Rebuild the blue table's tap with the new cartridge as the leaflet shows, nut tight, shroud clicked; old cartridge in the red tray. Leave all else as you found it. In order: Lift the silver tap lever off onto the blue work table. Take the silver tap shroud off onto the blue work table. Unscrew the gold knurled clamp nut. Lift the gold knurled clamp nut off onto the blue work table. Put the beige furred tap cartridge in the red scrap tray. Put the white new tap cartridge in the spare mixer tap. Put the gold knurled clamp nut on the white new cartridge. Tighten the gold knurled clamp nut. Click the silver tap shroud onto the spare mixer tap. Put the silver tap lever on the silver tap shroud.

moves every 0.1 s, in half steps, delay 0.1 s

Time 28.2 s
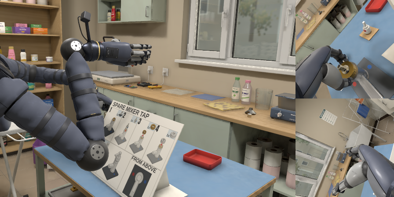C512 R487504499538489592592517464096t515488623i521606624m504606625r487607622l472604602e463578436 L452594576501600499414500450043t515483624i524426626m506425626r490457556l478458551e356546600

L499500496502392502500t505463488
L499500496502390502500
L499500496501392504500t505464489i497520495m500520493e599508454
L501500494499394504500e595448469
L501500494501396504500t505466490i498519495m500519493e591402475
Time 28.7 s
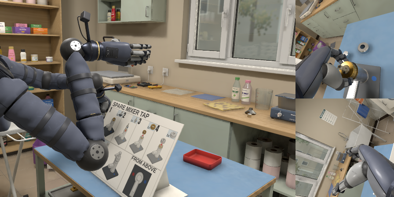C512 R487504499539489592592517463096t515488623i521606624m504606625r487607622l472604602e463578436 L452594576501600499495499400043t515483624i524425626m506425626r490457556l478458551e378552591

L499500496501394504500t505467491e584400468
L499498496501392504500t504468491m500518494e569420462
L502498498498390502500e559444460
L502498498498410502500t503468491i497518495e544462466
L502498498500454502500
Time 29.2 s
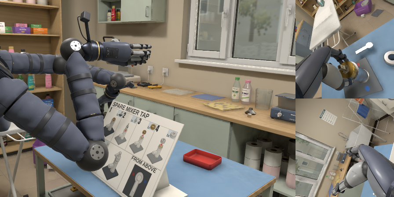C512 R487504499539489592592517463096t515488623i521606624m504606625r487607622l472604602e463578436 L452594576501600500580500440043t516483624i525426626m507425625r490457556l478458551e397531583

hold
L502498498500498500500
Lt504466490i497519496m499518494
hold
Lt502480496i498511498m500511497
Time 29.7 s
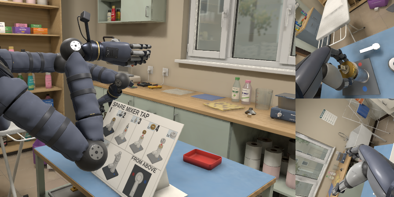C512 R487504499538489592592517464096t515488623i521606624m504606625r487607622l472604602e463578435 L452594576500600500587500450043t516483624i525426625m506426625r490457556l478458551e400529581

Lt500498500i500501500m501501500e504490497
L502498498498504500500t500501500i500499500m501499500
L502500500t500503500i500498500m500498500
L502500500500512500500t500503500i500497500m500497500
L500500500500528502500t499507500i500494500m500494500r500501502l500501501
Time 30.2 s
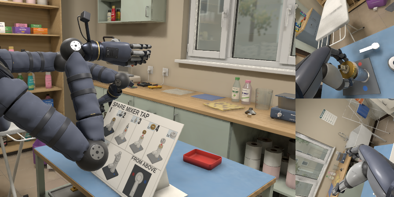C512 R487504499539489592592517463096t515488623i521606624m504606625r487607622l472604602e463578436 L452594576500600500586499448048t517486625i525423626m507423626r490457556l478458551e400528581

L500498500500552502500t499504500i499493500m500494500r500502504l500501504
L500498500500580500500t499502500i499496500m500497500r500503505l500501503e475470522
L498500500500600498500t499499500i499500500r500501506l501501505
L498500500500608500500t499498500l500500503
L498500500500610500500r500500504l500500503e439468541
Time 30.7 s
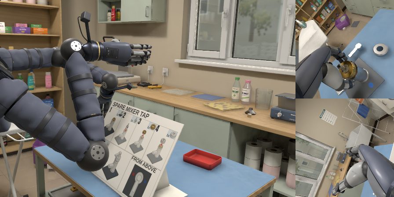C512 R487504499538489592592517464096t515488623i521606624m504606625r487607622l472604602e463578436 L452594576500600500535500406058t515490625i524417626m507417626r490460562l479460555e394523586

L498498500500610500500l500500502
L500498500500608500500r500500502
L500500500500608500500e415484540
L500500502500608498500r500500501l500500501
L498500500500610498500
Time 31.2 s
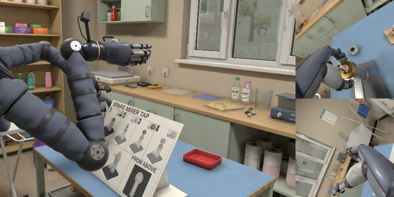C512 R487504499538489592592517464096t515488623i521606624m504606625r487607622l472604602e463578436 L452594576499600500438500422056t515489625i524418626m507417626r490459565l478460558e375517596

L498500502500602498500e426492520
L500500502498586500500l501501501
L500498502498574500500
L502498502498568500500
L503498504498560498500
